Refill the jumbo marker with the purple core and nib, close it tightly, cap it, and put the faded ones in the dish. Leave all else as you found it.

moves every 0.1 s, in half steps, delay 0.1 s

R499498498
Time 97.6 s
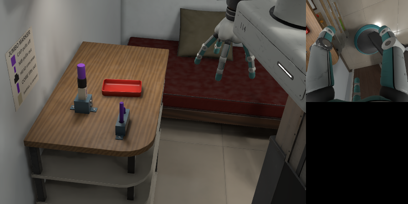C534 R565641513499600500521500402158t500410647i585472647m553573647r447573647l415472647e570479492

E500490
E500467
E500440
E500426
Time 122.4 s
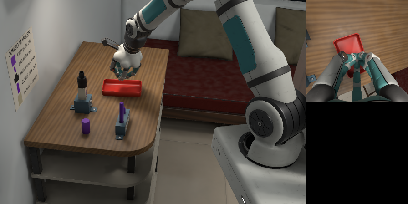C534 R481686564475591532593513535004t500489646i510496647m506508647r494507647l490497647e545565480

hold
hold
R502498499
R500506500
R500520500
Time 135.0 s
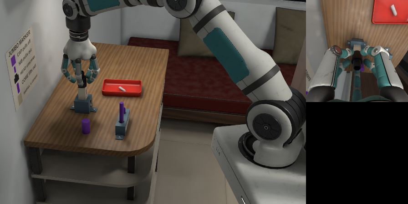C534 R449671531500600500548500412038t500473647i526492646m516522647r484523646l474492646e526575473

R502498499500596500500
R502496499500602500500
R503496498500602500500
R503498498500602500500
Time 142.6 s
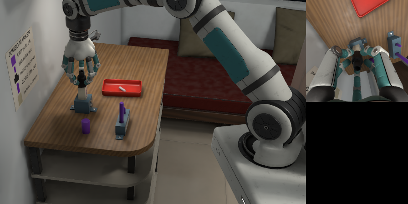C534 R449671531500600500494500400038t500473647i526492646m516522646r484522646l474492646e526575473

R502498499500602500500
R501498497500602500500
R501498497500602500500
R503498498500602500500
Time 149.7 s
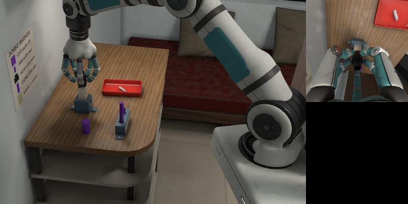C534 R449671531500600500564500423037t500474646i525492646m516521646r485522646l475492646e526574473

R502498499500584500500
R503498498500596500500
R503496498500602500500
R502496499500602500500
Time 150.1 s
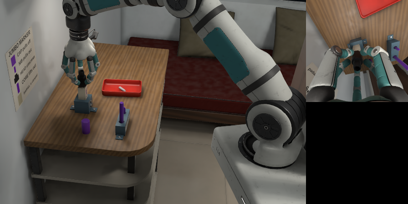C534 R449671531500600500504500400037t500473647i526492647m516522646r485522646l475492646e526574473

R502498499500602500500
R502500499500602500500
R502498499500602500500
R501498497500602500500
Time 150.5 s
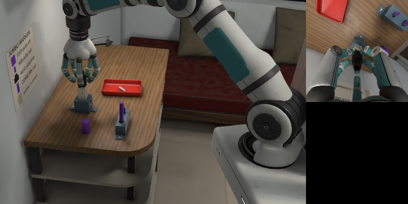C534 R449671531500600500433500426037t500473647i526492647m516522646r485522646l475492646e526575473

R502498496500602500500
R503498498500602500500
R503496501500602500500
R502496499500602500500
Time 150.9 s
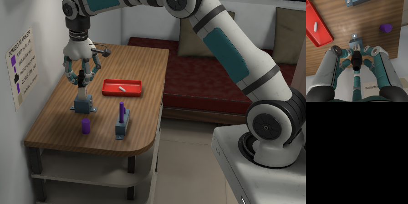C534 R449671531500600500400500494037t500473647i526492647m516522646r485522646l475492646e526575473

R502498499500602500500
R503498498501602502500
R503498498501602502500
R502496499500602500500
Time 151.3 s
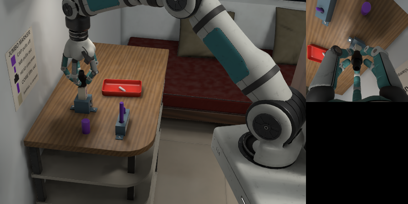C534 R449671531500600500424500565038t500473647i526492647m516522646r485522646l475492646e526574473

R502498499498602501500
R502500499498602501500
R503498498500604500500
R503498498500602500500
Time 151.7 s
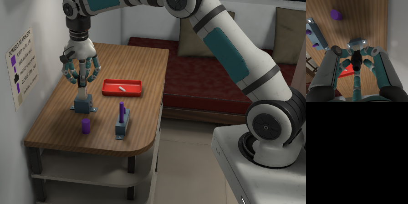C534 R449671531500600499492501600038t500473647i526492647m516522646r485522646l475492646e526575473

R502496499500590500500
R502498499500574500500t500502500i498500500m499499500r500499500l501500500
R502498499500544500500t500505500i495501500m497497500r502496500l504501500
Rt500505500
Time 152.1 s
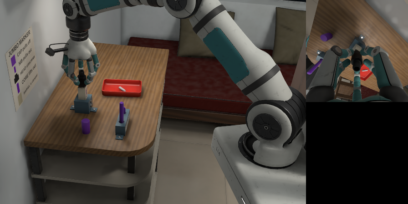C534 R449671531500600500551500586036t500474647i525492647m515521646r485522646l475492646e526575473

Rt500506500i495502500m497496500r503496500l504501500
Rt500505500i495502500m498496500r503496500l504502500
Rt500500499i495502500m498496500r503496500l504502500
Rt500503498i498500499m499499499r501498499l501500499
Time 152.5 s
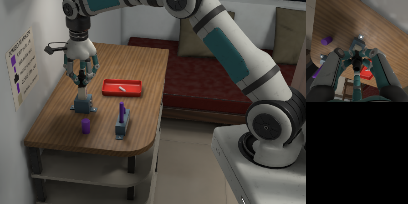C534 R449671531500600500553500584027t500479648i520494647m513518647r487518647l479493647e526575473

Rt500509496i491503495m495493496r506492495l508502496
Rt500514493i484505490m490487491r510486490l516505491
Rt500517491i479507487m487483488r513482487l520507488
R503496498500496500500
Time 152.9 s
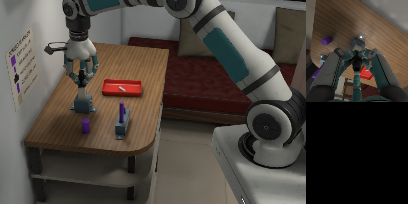C534 R449671531500600500553500585024t500480646i518494646m512516646r487517646l480494646e526575473

R503496498500468500500t500516492r513483488
R503496498501438502500l519505489
R503496498501416502500
R504496500500402500500
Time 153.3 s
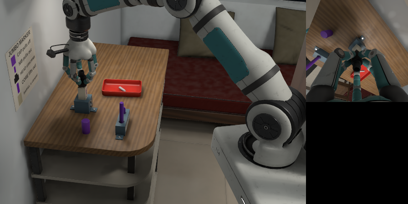C534 R449671531499600500515500599024t500480647i518494646m512516646r487517646l480494646e526574473

R503496501500398500500
R503494501500398500500
R503494501501398502500
R503494501501398502500
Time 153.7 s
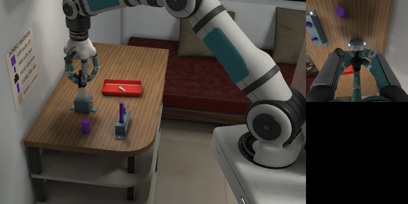C534 R449671531500600499442501581024t500480647i518494646m512516646r487517646l480494646e526575473

R503494501503398501500
R503494501503398501500
R503494501500398500500
R501494502500398500500
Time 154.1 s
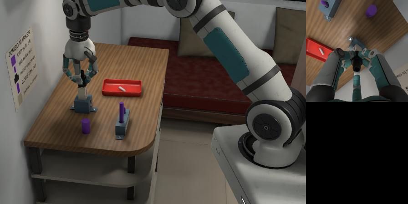C534 R449671531500600500402500518024t500480647i518494646m512516646r487517646l480494646e526574473

R500494500501396502500
R500494500501396502500
R500494500501398502500
R500494500501398502500
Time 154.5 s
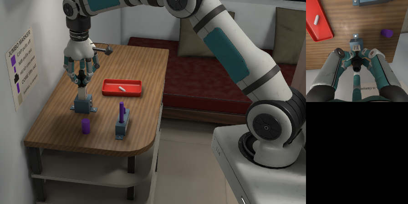C534 R449671531500600500417500443024t500480647i518494646m512516646r487517646l480494646e526574473

R500494500501398502500
R500492500500398500500i481505489r514483488
R500492500500398500500
R499492498501398502500
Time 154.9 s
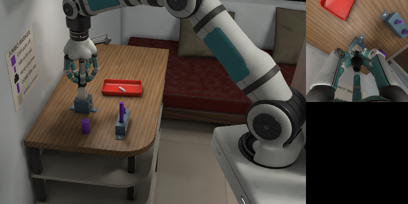C534 R449671531501600499480500402024t500480647i518494646m512516646r488517646l480494646e526575473

R501492497501398502500
R501492497501398502500
R501492497501408502500
R501492497500426500500m486485489
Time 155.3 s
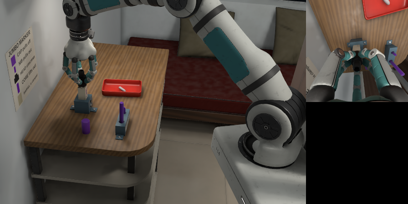C534 R449670531500600500552501415024t500480647i518494646m512516646r488517646l480494646e526574473

R503498498500456500500
hold
hold
hold
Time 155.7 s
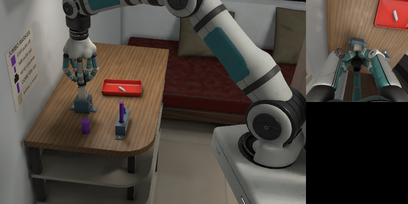C534 R449670531500600500567500426024t500480647i518494646m512516646r488517646l480494646e526574473

R502498499
R502496499
R502484499i481506489l520504489
R503470498
R503462498
R501462497
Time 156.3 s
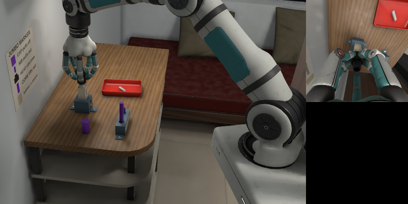C534 R449666531500600500567500426024t500480647i518494646m512516646r488517646l480494646e527573472

R499466494
R495474484499502498500
R486486471499504498500
R478502457500508500500
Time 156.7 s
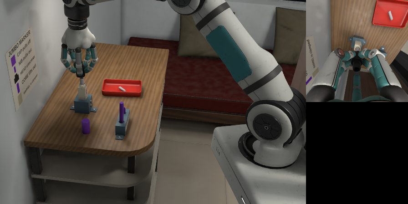C534 R448660529500600500567500425024t500480647i518494646m512516646r488517646l480494646e527572471

R470524445500512500500
R467544436500516500500
R466562434500520500500
R465570437499522503500
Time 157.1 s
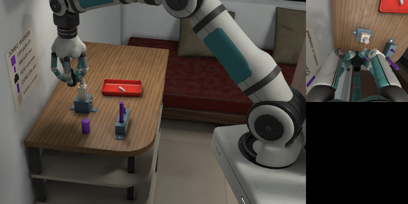C534 R440668517501600500559500419024t500480647i518494646m512516646r487517646l480494646e522573466

R466574439499520503500
R470572441500518500500
R479564454500516500500
R486554471501510502500
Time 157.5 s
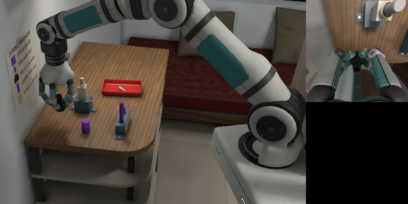C534 R433684504500600500546500411024t500480647i518494646m511516646r487517646l480494646e516579463

R494548487
R500544496498502501500
R502534499
R503520501t500512494i486504492m489488492r511486491l515503492
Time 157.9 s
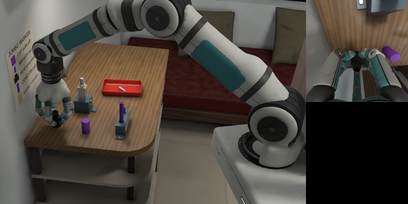C534 R431695501500600499542499409024t500480647i518494646m511516646r487517646l480494646e513584464

Rt500504499i495501498m496496498r504495498l505501498
R502500499t500499500i501500500m500501500r500501500l499500500
R502498499
Rt500499499m500500499r500500499
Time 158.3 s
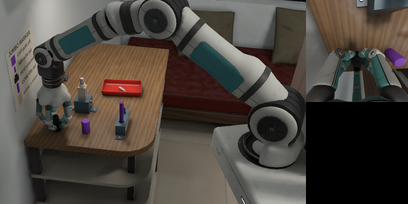C534 R431697501500600499543500409027t500479647i520494647m512518647r486518647l479493646e512584464

Ri500500499m500500499r500500499l500500499
Rt500497500i503499500m502502500r499502500l498499500
Rt500492500i508497500m504506500r496506500l493497500
Rm505506500l493497500
Rt500496500m503504500r498503500l495498500
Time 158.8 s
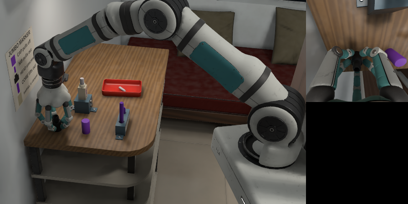C534 R431697501500600499543500410040t500472647i526492646m516522646r483523647l473491646e512584464

Rl499500500
hold
hold
R502478499l501500501
R502460499
